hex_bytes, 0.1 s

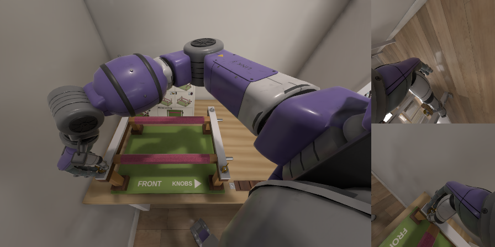R -259 368 134, 18 98 4, -96 18 -23, 20, tips 14 29 125, 24 63 125, 7 65 126, -10 40 66. L -10 841 -447, 92 40 -7, 33 -64 69, 96, tips 15 12 123, 21 -106 124, 4 -106 125, -13 -107 122. Base. Head -40 50. Camera 1325, 0 76 65, 100 0 0

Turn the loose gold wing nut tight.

800800800805832934F2F800800800800800800800800800800800800800800800800800800000800800800800800800800800800800800800800800800800800
